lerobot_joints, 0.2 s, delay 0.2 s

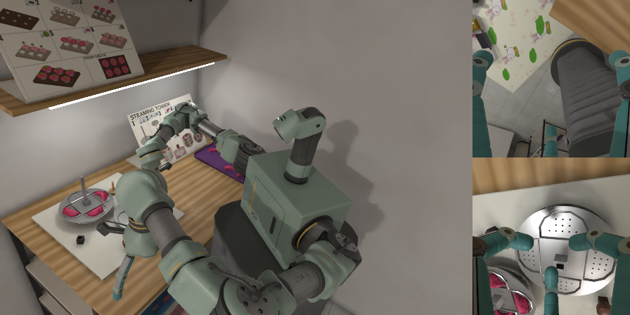R joints 100 77 -106 129 -140 116 110, 350 -426 909, 0 -24 -97, 11 96 -24, 46, tips 0 -31 133, 26 16 133, -27 16 133. L joints 112 20 -87 98 -109 120 -52, 450 49 1105, 0 0 -100, 0 -100 0, 142, tips 0 82 147, 71 -41 147, -71 -41 147. Torso joints 338. Base. Camera 522 495 1721, -43 -72 -55, -89 43 13
{"right_j1.pos": 100.1, "right_j2.pos": 77.0, "right_j3.pos": -106.3, "right_j4.pos": 128.9, "right_j5.pos": -139.8, "right_j6.pos": 115.7, "right_j7.pos": 110.1, "right_grip.pos": 32, "right_thumb_x.pos": 0.0, "right_thumb_y.pos": -31.0, "right_thumb_z.pos": 132.7, "right_index_x.pos": 26.4, "right_index_y.pos": 15.6, "right_index_z.pos": 132.8, "right_middle_x.pos": -26.7, "right_middle_y.pos": 15.7, "right_middle_z.pos": 132.6, "left_j1.pos": 112.4, "left_j2.pos": 20.3, "left_j3.pos": -87.4, "left_j4.pos": 97.5, "left_j5.pos": -108.6, "left_j6.pos": 120.0, "left_j7.pos": -51.7, "left_grip.pos": 100, "left_thumb_x.pos": 0.0, "left_thumb_y.pos": 82.0, "left_thumb_z.pos": 146.6, "left_index_x.pos": 71.1, "left_index_y.pos": -41.0, "left_index_z.pos": 146.5, "left_middle_x.pos": -71.1, "left_middle_y.pos": -41.0, "left_middle_z.pos": 146.5, "t1.pos": 337.7, "forward.pos": 0.0, "left.pos": 0.0, "turn_left.pos": 0.0}

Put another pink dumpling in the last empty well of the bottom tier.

{"right_j1.pos": 102.5, "right_j2.pos": 107.1, "right_j3.pos": -104.8, "right_j4.pos": 138.8, "right_j5.pos": -137.3, "right_j6.pos": 115.2, "right_j7.pos": 107.9, "right_grip.pos": 32, "right_thumb_x.pos": 0.0, "right_thumb_y.pos": -31.1, "right_thumb_z.pos": 132.7, "right_index_x.pos": 26.5, "right_index_y.pos": 15.7, "right_index_z.pos": 132.7, "right_middle_x.pos": -26.5, "right_middle_y.pos": 15.4, "right_middle_z.pos": 132.6, "left_j1.pos": 112.8, "left_j2.pos": 20.3, "left_j3.pos": -87.5, "left_j4.pos": 97.1, "left_j5.pos": -108.4, "left_j6.pos": 120.2, "left_j7.pos": -52.2, "left_grip.pos": 100, "left_thumb_x.pos": 0.0, "left_thumb_y.pos": 82.0, "left_thumb_z.pos": 146.6, "left_index_x.pos": 71.1, "left_index_y.pos": -41.0, "left_index_z.pos": 146.5, "left_middle_x.pos": -71.1, "left_middle_y.pos": -41.0, "left_middle_z.pos": 146.5, "t1.pos": 334.3, "forward.pos": 0.0, "left.pos": 0.0, "turn_left.pos": 0.0}
